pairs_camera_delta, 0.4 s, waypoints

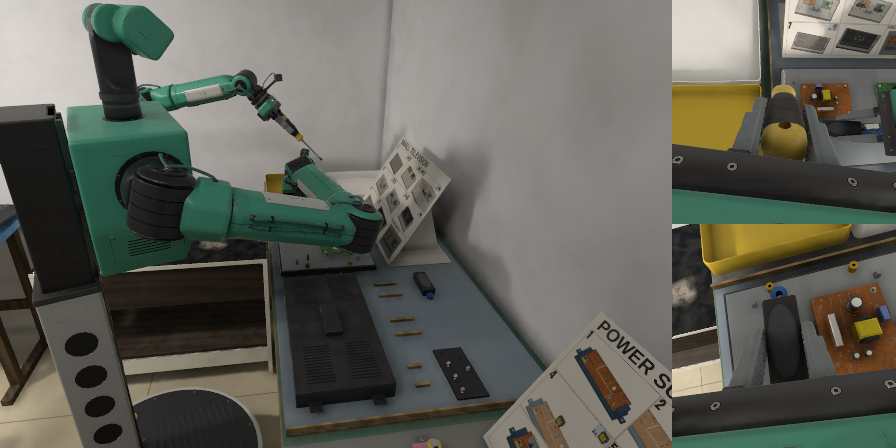R -119 -89 1464, -8 31 95, 100 -2 9, 33. L -155 -327 1506, 69 65 32, -2 46 -89, 33. Base. Camera 684, 3 -89 -45

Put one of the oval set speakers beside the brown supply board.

R: position x=-12 y=+18 z=+27 rotation rx=+0.4 ry=-3.7 rz=-1.5 grip=-33 | L: position x=+0 y=+0 z=-1 rotation rx=+0.1 ry=+0.1 rz=+0.0 grip=-33 | base forward=+0 left=+0 turn_left=+0.0
